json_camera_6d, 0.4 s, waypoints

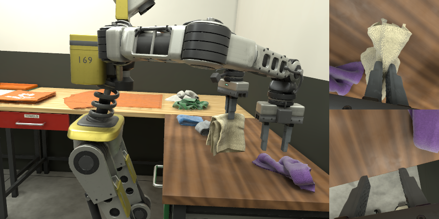R 303 102 738, -5 97 23, 100 6 -5, 45. L 224 20 919, -4 97 22, -35 -22 91, 7. Base. Camera 1184, 5 -97 -22
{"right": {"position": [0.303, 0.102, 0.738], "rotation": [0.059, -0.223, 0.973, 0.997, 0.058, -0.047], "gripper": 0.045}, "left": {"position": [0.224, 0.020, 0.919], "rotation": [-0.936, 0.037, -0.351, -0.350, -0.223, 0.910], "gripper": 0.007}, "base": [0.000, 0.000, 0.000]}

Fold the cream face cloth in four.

{"right": {"position": [0.303, 0.102, 0.738], "rotation": [0.059, -0.223, 0.973, 0.997, 0.058, -0.047], "gripper": 0.045}, "left": {"position": [0.254, 0.006, 0.960], "rotation": [-0.805, 0.098, -0.585, -0.592, -0.210, 0.778], "gripper": 0.004}, "base": [0.000, 0.000, 0.000]}
